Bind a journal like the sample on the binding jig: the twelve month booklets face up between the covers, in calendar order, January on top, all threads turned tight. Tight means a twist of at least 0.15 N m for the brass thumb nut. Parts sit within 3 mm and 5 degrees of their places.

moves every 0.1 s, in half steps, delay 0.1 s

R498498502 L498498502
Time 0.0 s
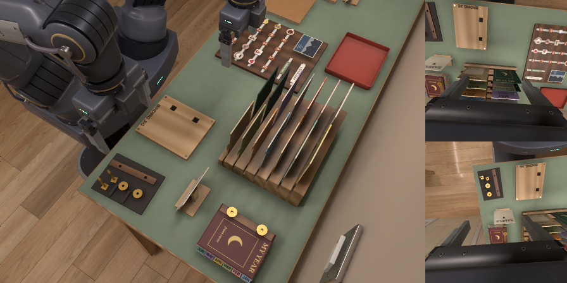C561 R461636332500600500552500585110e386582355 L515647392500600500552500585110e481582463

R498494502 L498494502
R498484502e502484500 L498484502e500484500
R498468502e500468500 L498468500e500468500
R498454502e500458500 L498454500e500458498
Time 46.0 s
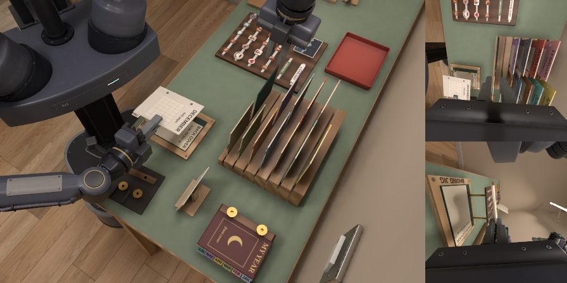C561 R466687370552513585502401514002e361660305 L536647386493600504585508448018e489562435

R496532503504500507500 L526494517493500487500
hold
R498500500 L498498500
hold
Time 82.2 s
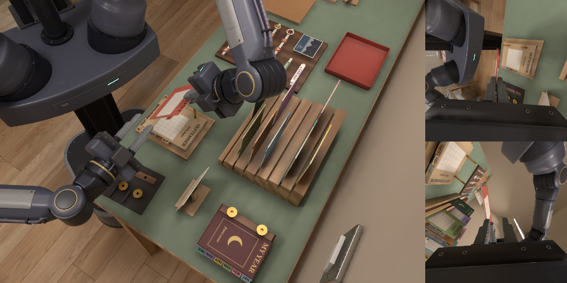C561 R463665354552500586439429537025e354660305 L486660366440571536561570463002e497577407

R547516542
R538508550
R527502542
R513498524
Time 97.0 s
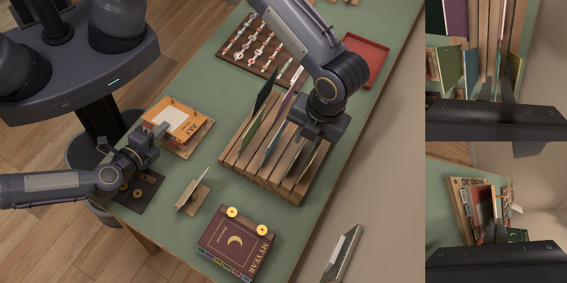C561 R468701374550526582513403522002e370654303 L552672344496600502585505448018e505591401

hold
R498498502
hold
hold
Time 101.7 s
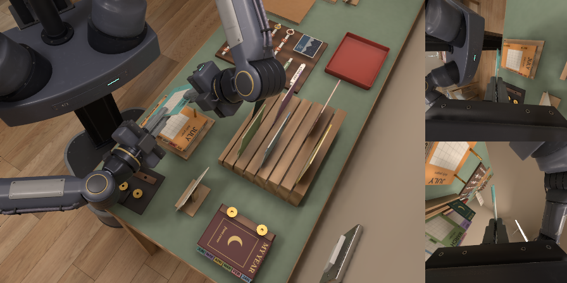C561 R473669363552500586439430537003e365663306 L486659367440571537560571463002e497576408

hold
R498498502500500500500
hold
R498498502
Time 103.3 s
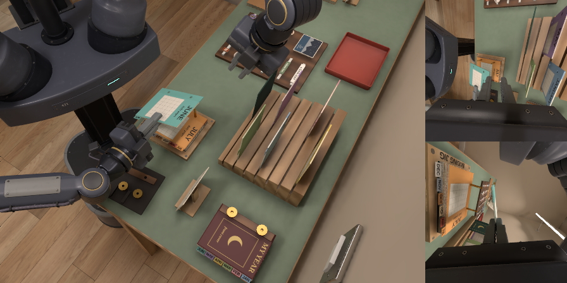C561 R466682368553508584476406524002e361659305 L515649378469593519580536452018e493565425

R495522507516502538500 L574488555479500463500
R495524505513504536500 L569488552479500465500
R495534505509502527500 L558488546482500471500
R497542505507502515500 L543492534488500478500
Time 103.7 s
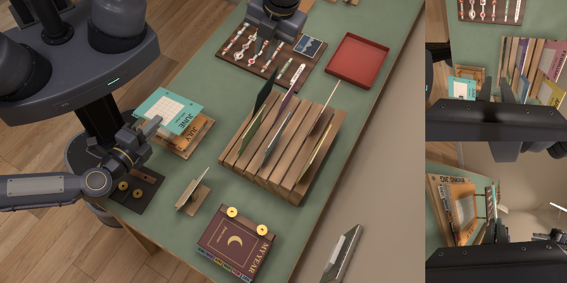C561 R466687370552514584502401514002e363654303 L530647389493600504585508448018e486559439

R496530503504500507500 L524496518494500489500
hold
R498500500
hold
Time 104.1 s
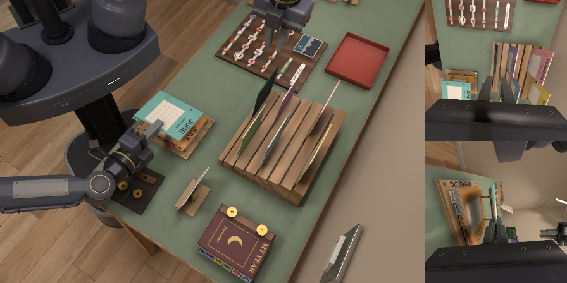C561 R465693370551515585507401513002e364655303 L535646392500600500586500448018e483557444

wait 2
R506500509 L513516493
R511504516 L532536486500500502500
R511504516 L549556480503502504500
R506502511 L555564477503502504500
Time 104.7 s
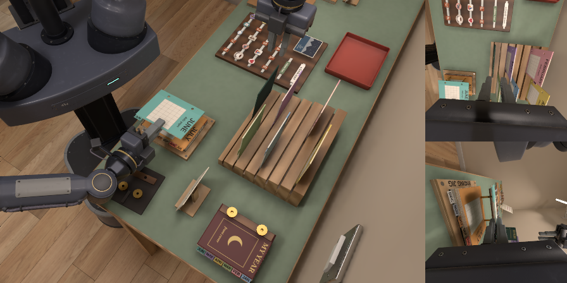C561 R467693372551514585507401513002e366656304 L537650391499600500586501448018e487559441

R501506506 L551570478503500504500
R498510502 L540572484
R498514502498500500500 L523572491500500502500e535538460
R498514502494500503500 L506566499e525528471
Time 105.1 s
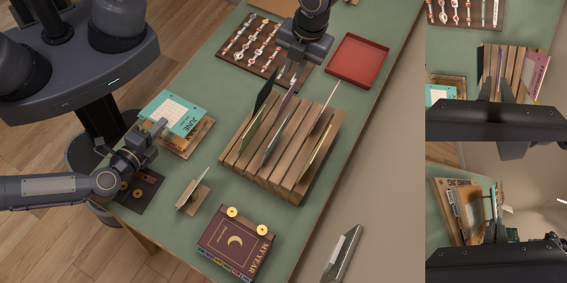C561 R468695373551514585507401513002e367657304 L548665386496600502585505448018e498569431

R498516502493500504500 L496558501e520524480
R498514502491500506500 L496546503
R498514502489500506500 L496524501
R498512502489500506500 L496508501
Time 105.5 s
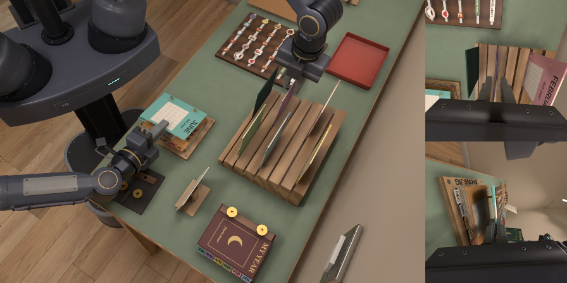C561 R468698373551520584510402517002e369656304 L549677386495600502585505448018e502573427

R498508502493500504500
hold
hold
R498498500500500500526 L498498500500500500482
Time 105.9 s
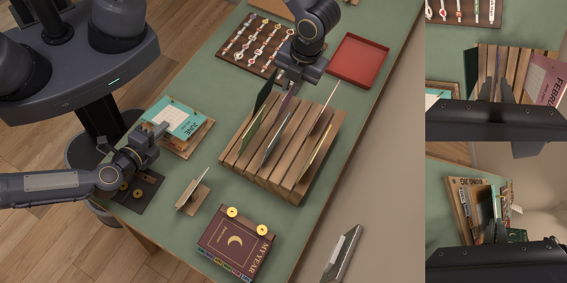C561 R468700373550526583513403523002e371653303 L549678386496600502585505448018e503574426

hold
hold
hold
hold
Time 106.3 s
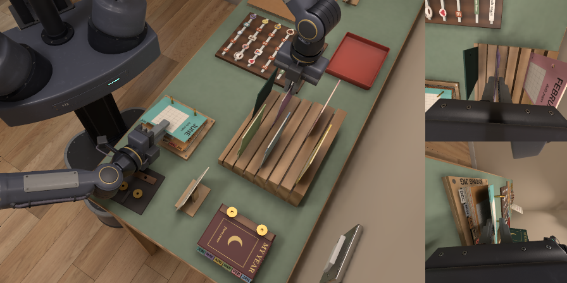C561 R468700373550526583513403523020e371652303 L549679386495600502585505448003e503574426

hold
R495498497 L498492500
R486496482 L500466500
R475490464e469494496 L502436500
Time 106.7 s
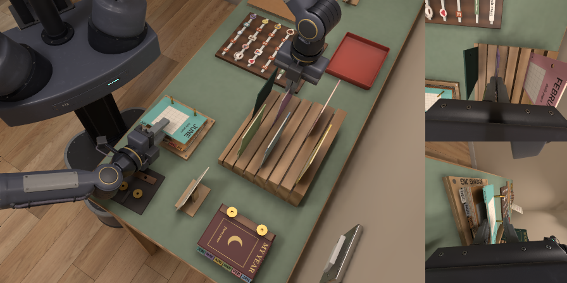C561 R468700373550526583513403522028e371652303 L549678386495600502585505448002e503574426

R470478453498498492497 L502410500
R473468456497498484497 L502396500
R484458469493498477497 L502388498
R492452479492496471500 L499388496
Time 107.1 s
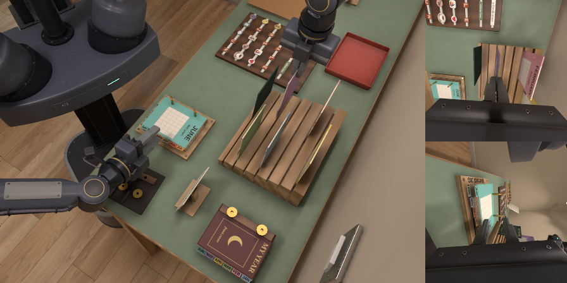C561 R463695364551524583506403524028e363651302 L550659386496600502585505448002e498569430

R497450484491496467500 L482396493505500505500
R497452486494496469500 L459416488509500513500
R497450486494496469500 L429458479512500520500
R495450487492496469500 L403504474515500526500
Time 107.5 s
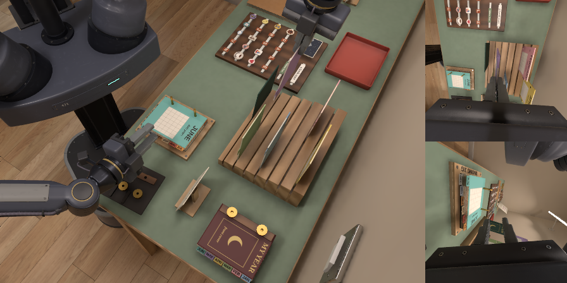C561 R462685360553517583484406529025e357652302 L545639383490599506585511448002e493565431

R495450487491496467500 L390532471518500529500
R495452487492496469500 L393538472518500529500
R497450486494496469500 L393540472518500529500
R496450489494496469500 L393538472518500529500
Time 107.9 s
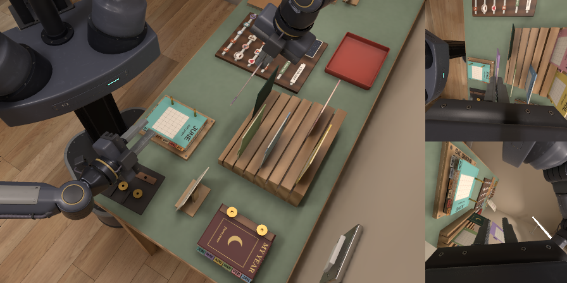C561 R462675357554509584462414534025e354654303 L523645377471594518580534451002e493566426

R496452489492496469500 L395538472518500529500
R496454489492496471500 L397538473518500529500
R496462491495496476500e499520506 L397538473518500529500
R497474494497498484500e499514504 L401534475516498528500
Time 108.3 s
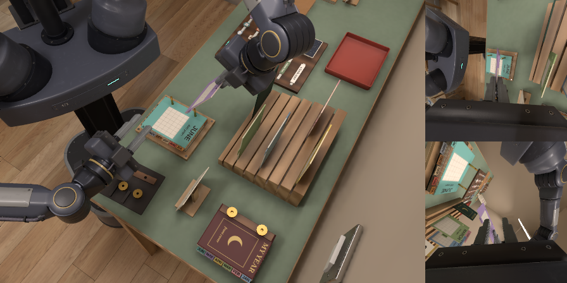C561 R461666354552502585444426537025e352656304 L501654371452582530570557457002e495570416

R500486498498500490500 L416528478512498522500
R498494500 L438520486509500517500
L468510494506500509500
hold
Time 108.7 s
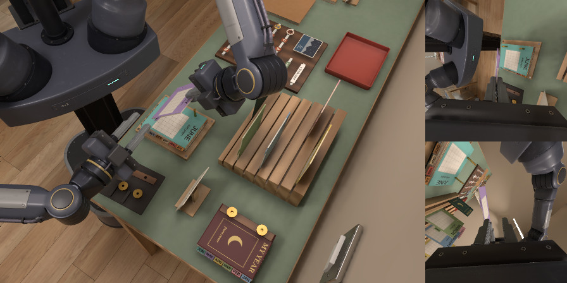C561 R461663353552500585439430537025e352658305 L486659367440571537561570463002e496575408

hold
L500498502
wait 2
R519514504
R538528509
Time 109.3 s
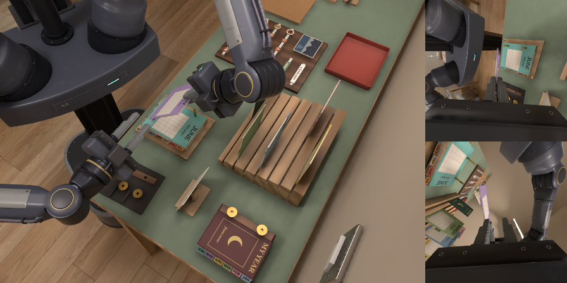C561 R461663353552500585439430537025e352658305 L486660366440571537561570463002e496576407

R548528527
R545516542
R536508548
R524502540
